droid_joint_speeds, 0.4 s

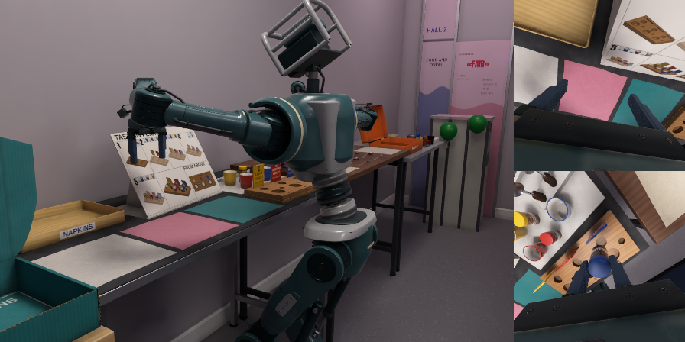R joints 120 97 -95 120 -81 113 58, 293 -441 1041, 1 0 -100, -55 -84 0, 36. L joints 110 55 -97 101 -76 98 -133, 452 268 1044, 0 0 -100, 0 -100 0, 110. Torso joints 366. Base. Camera -527 1252 1263, 51 -84 -19, -86 -52 0

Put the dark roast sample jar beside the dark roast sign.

[-0.08, 0.22, -0.31, 0.18, -0.25, -0.31, -0.06, 0.70, 0.00, 0.00, 0.00, 0.00, 0.00, 0.00, 0.00, 0.00, 0.000, 0.000, 0.000, 0.000]
